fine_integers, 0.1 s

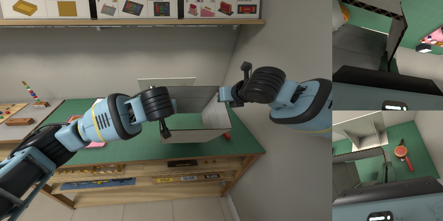R 556 -264 344, 75 0 -66, 1 -100 1, 3. L 533 0 315, 75 -1 -66, 0 100 -1, 3. Base. Camera 136 -5 625, 78 -4 -62, -6 -100 0
55607,-26399,34436,28607,224,12840,281,53323,-28,31462,-90,22936,-118,286,0,0,0

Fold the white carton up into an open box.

56736,-29560,34706,29524,148,10555,35,53879,-3155,32193,-80,24508,-111,0,15,6,-2
